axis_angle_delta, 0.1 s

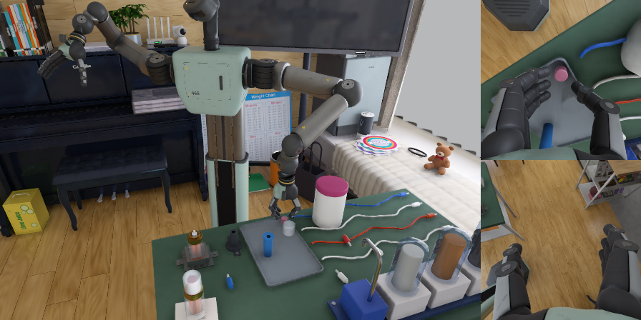R 359 -491 544, 68 -6 -73, 18 -95 24, 126, tips 0 -75 145, 23 74 147, 0 74 147, -23 74 147. L 374 370 54, -1 1 -100, 6 100 1, 33, tips 0 26 145, 23 -24 146, 0 -24 147, -23 -24 146. Base. Camera 1361 438 838, -85 -21 -48, -23 97 -1

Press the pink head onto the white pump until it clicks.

right position: 0.0 0.0 0.0
left position: 0.0 0.0 -1.7; rotation: -0.26 -0.72 -0.64 0.1; gripper: 3.3; thumb: 0.0 0.0 0.0; index: 0.0 0.0 0.0; middle: 0.0 0.1 0.0; ring: 0.0 0.0 0.0
base: 0.0 0.0 0.0
